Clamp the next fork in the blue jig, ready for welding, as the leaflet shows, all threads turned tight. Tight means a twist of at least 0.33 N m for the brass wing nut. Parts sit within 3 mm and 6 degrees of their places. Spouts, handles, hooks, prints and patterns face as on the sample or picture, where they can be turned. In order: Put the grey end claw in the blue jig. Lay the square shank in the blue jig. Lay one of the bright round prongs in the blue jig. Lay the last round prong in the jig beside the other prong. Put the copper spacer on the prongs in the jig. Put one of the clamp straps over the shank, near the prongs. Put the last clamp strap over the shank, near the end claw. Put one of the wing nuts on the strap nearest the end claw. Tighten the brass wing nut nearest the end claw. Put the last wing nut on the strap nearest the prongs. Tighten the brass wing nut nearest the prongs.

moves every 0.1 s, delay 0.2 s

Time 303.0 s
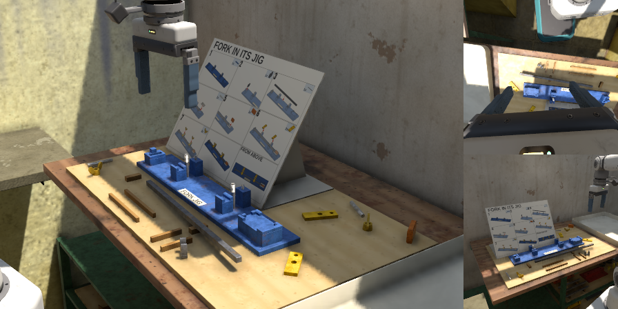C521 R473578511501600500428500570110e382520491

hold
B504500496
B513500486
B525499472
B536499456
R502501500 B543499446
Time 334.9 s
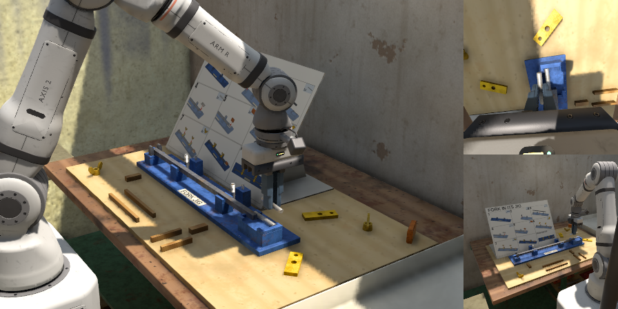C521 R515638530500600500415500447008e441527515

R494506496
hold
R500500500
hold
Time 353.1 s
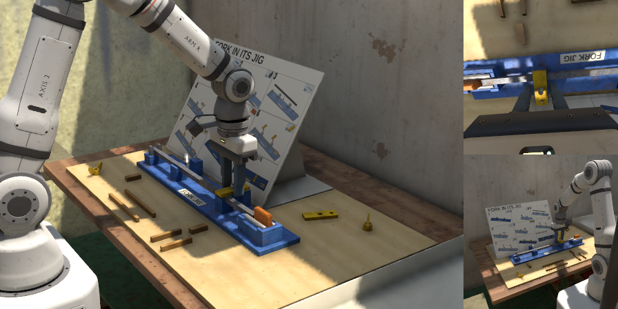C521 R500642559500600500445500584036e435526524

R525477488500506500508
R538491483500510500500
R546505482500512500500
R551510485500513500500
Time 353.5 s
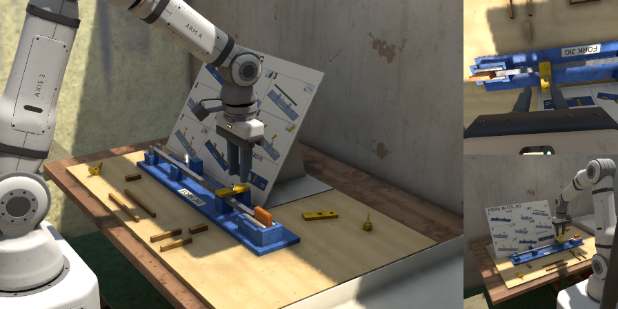C521 R507632555500600500450500587041e437526522

R551510492500513500500
R552509499500513500500
R550510505500512500500
R546511507499511499500
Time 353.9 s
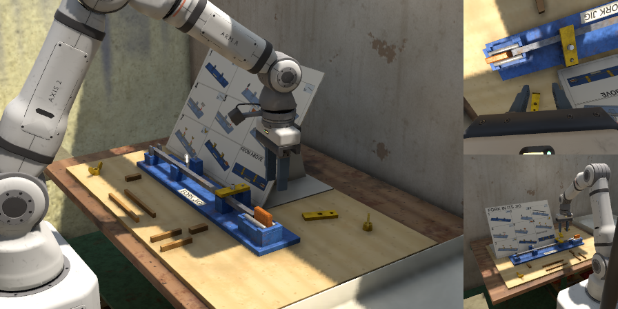C521 R527636551500600500467500594044e453534524

R535511506499508499500
R522511505500505499500
R510509502
R503505501
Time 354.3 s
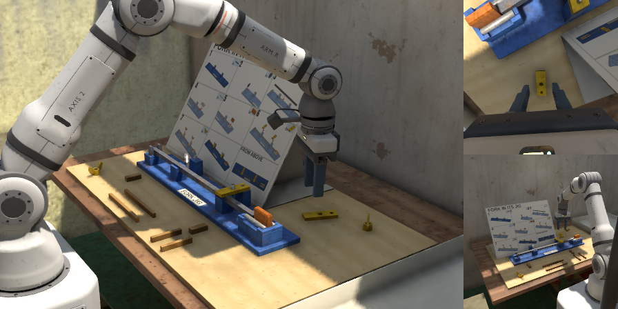C521 R544640553500600499480500598044e465543528

hold
R500499500500500500500
hold
hold
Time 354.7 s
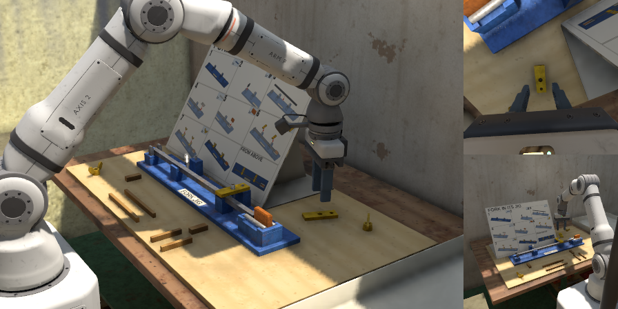C521 R546642554500600500481500598044e466544528

R499507500
R499514500
R499521500
R500522500
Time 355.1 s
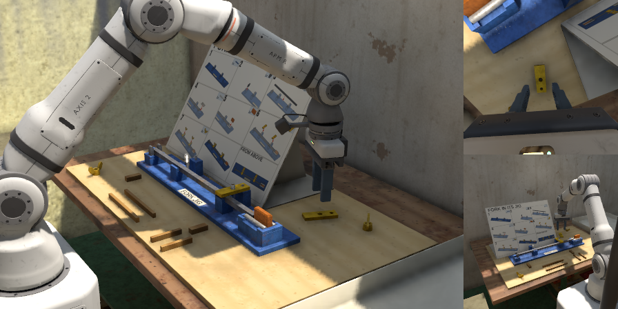C521 R546644554500600500481500598044e467545528

R500521499
R500517500
R500510500
hold
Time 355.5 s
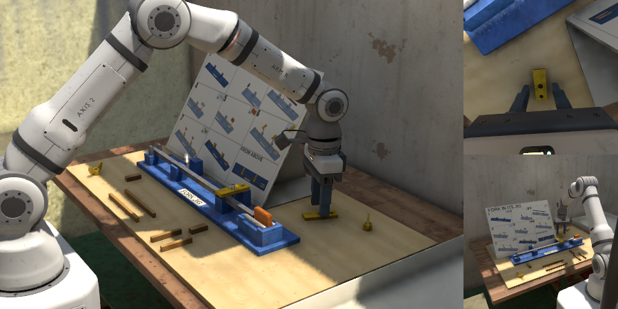C521 R546652553500600500481500598044e470548529

hold
R500499500500500500460
R500499500500500500460
R500500500500500500460
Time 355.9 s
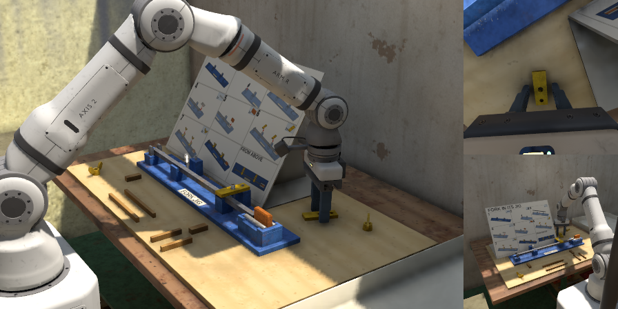C521 R546654554500600500481500598044e470548529

R499500499500500500465
hold
R500500500
hold
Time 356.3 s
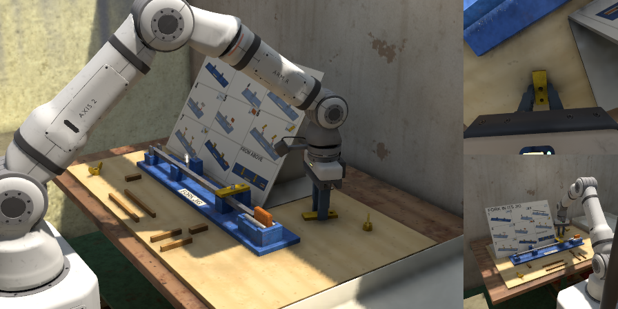C521 R546654553500600500481500598024e470548529

hold
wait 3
R500491500
R499481500
R496464498
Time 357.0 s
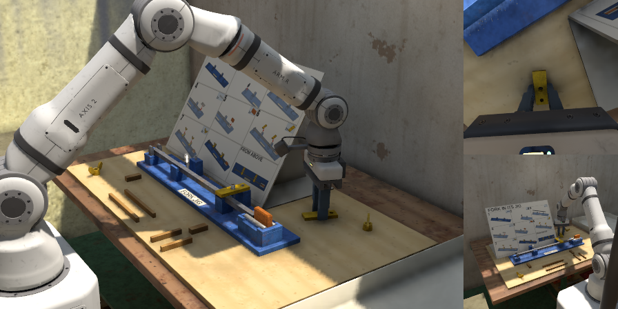C521 R546653554500600500481500598024e470548529

R489454496500499500500
R473458492500498500500
R456472488500496500500
R445486489500495500500
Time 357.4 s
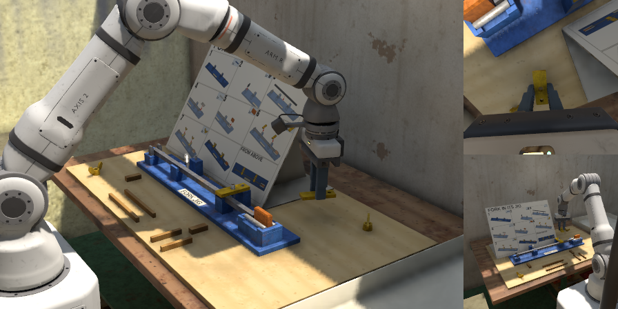C521 R541638552500600500480500598024e461540526

R442493494500494500500
R443496507500493501500
R445496520500492501500
R450496532500492501500
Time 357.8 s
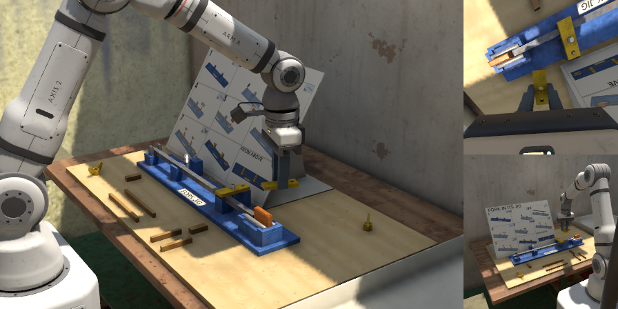C521 R518634550501600500472500596024e443529522

R455496540500492501500
R460496545500493500500
R462496548500493500500
R464496549500492500500
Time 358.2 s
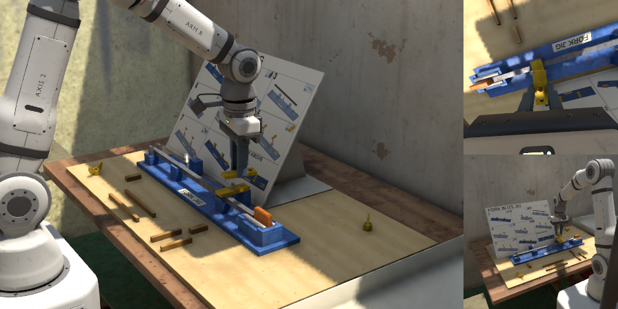C521 R499632564500600500461500592024e431525524

R465496549501492501500
R465496550501492501500
R466496549501493500500
R469499545500494500500
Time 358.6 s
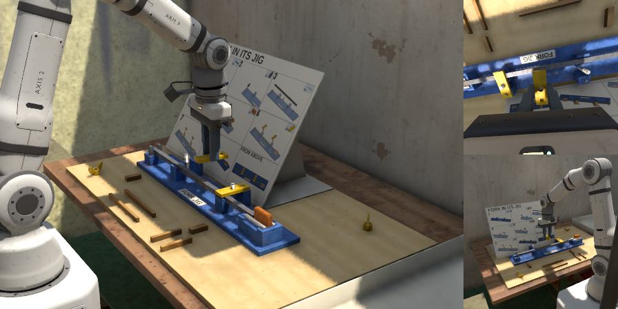C521 R484631583500600500452500588024e427525529

R474504538500495501500
R483510526500496501500
R491513514
R497509505
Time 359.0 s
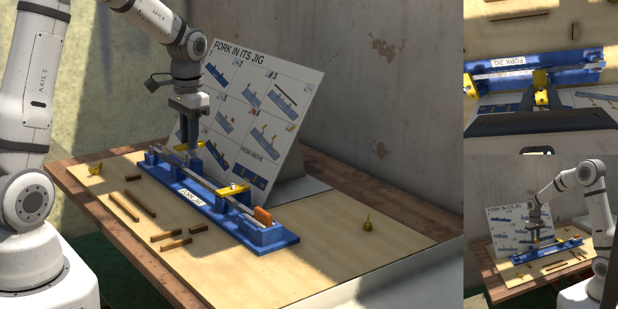C521 R474632599500600499445501584024e425526536

hold
R500500500
hold
hold
R500502500
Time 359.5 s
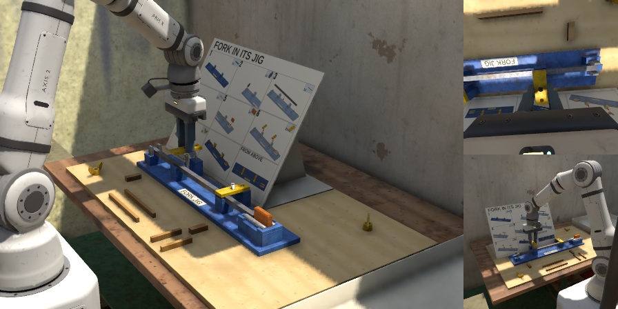C521 R473635600500600500445500583024e426527537

R500505500
R499508500
R500509500
R500510500
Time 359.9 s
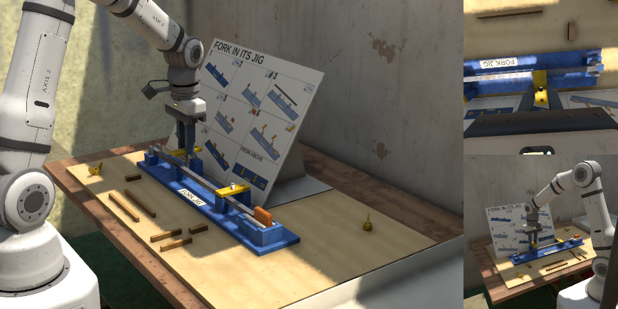C521 R473637600500600500445500583024e427527538

R500510500
R500509500
R500507500
R500504500
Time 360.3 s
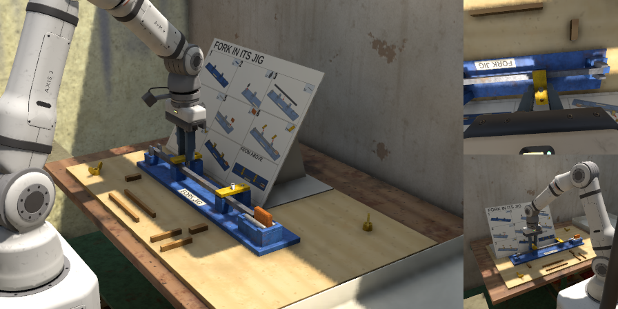C521 R473641600500600500445500583024e428528540

hold
hold
R500501500500500500512
hold
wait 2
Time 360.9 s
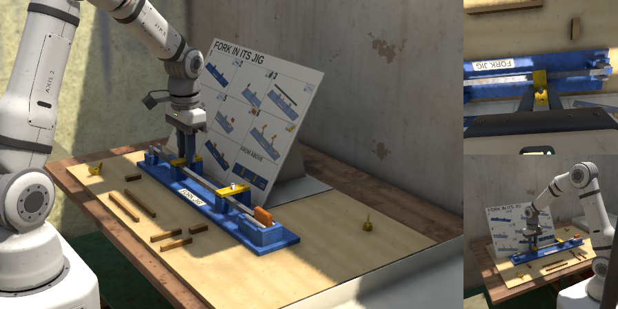C521 R473642600500600500445500583024e428528541

hold
hold
R500495500
R500487500
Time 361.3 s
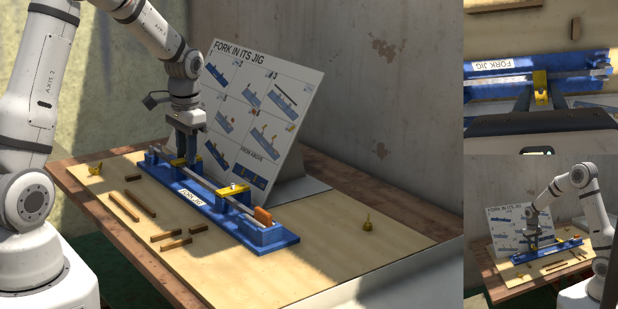C521 R473642600500600500445500583036e428529541

R492479501500498500504
R478474504500494500500
R462479507500491500500
R450493510500488500500
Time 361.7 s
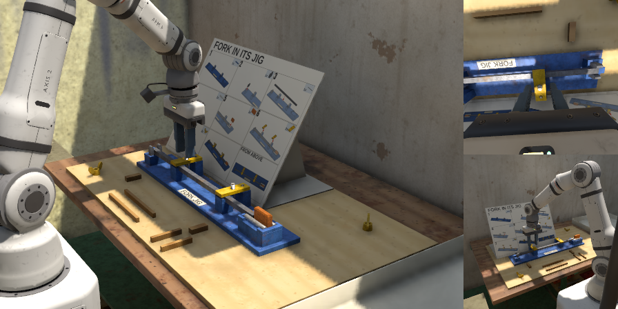C521 R469635601500600500442500581036e424526537

R444505511500486500500
R442509512500485500500
R441508512500485500500
R441508511500485501500
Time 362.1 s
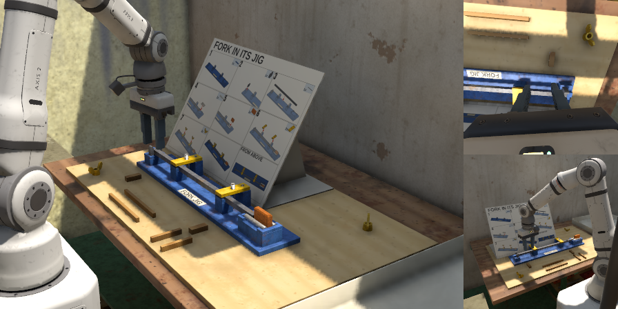C521 R448635605501600500428501570040e416524535

R443509511500485501500
R446510511501486501500
R456511509500489501500
R471513506500493501500
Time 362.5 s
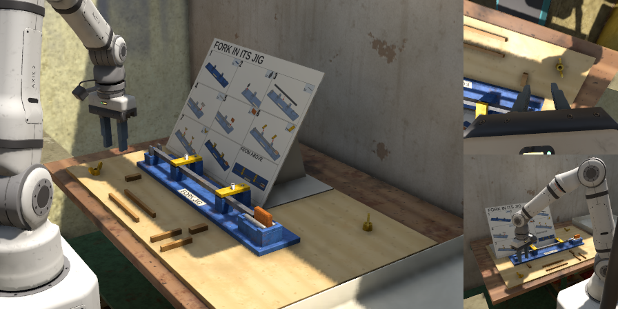C521 R425638609501600500415501553040e409524536

R486511503
R495506501
hold
R500500500500499500500
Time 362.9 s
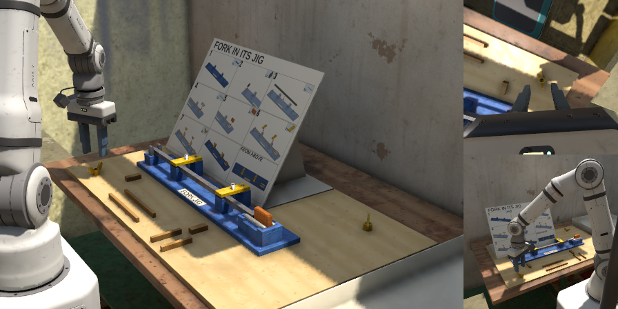C521 R417642610500600500412500548040e408525539

hold
R500501500
R499506500
R499513500
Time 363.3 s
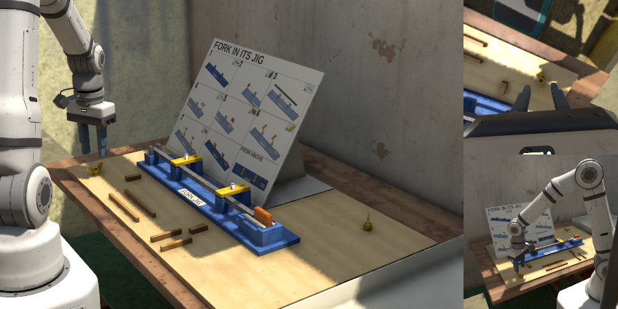C521 R417642610500600500412500547040e408525540

R500520499
R500522499
R500521500
R500516500
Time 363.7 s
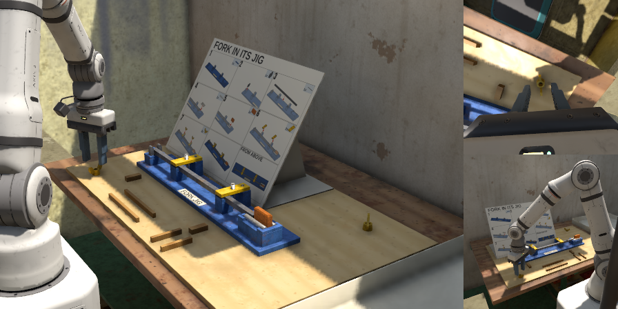C521 R416649610500600500412500547040e408527544

R500510500
hold
hold
R500499500500501500460
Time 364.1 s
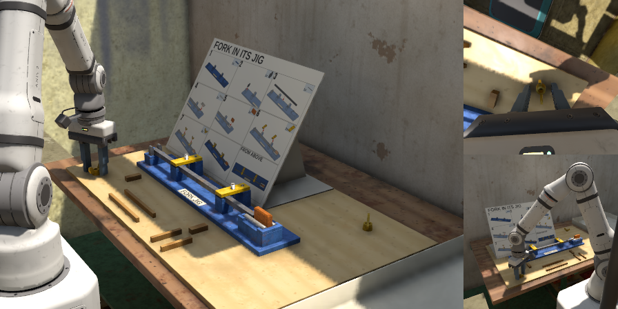C521 R416654610500600500412500547040e409528547

hold
hold
hold
hold
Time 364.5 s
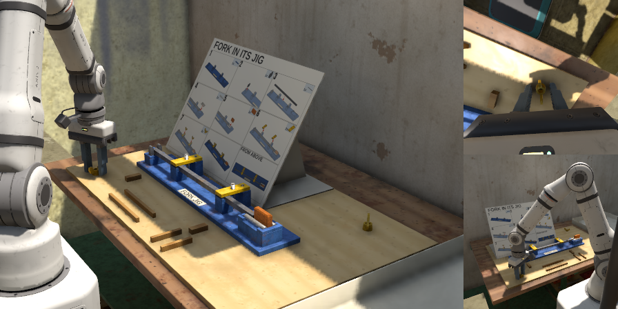C521 R416654610500600500412500548025e409528547

hold
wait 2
R500493500
R501485500500499500500
R508473498501498500500
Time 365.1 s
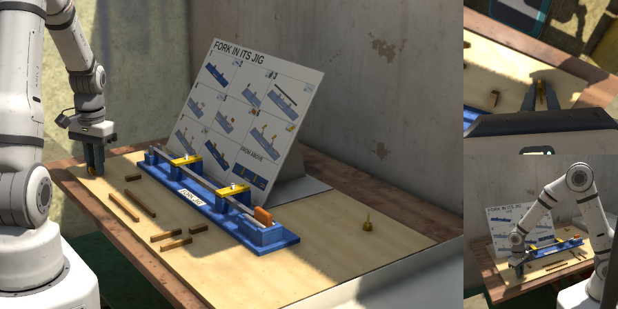C521 R416654610500600500412500548018e408528547

R517467496500497500500
R532471494500495500500
R544481492500493500500
R551489490500491500500
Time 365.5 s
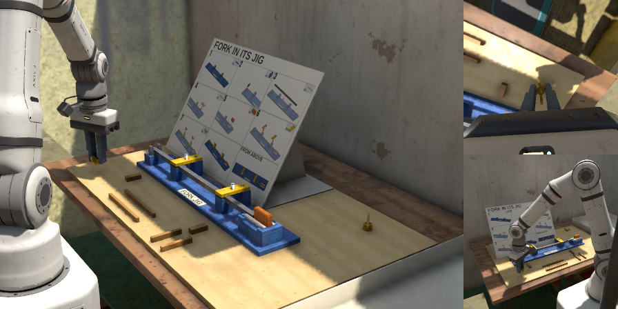C521 R421643609500600500411500545018e410525538

R552489490500491500500
R552490490499491499500
R552490490499491499500
R552491490500491499500
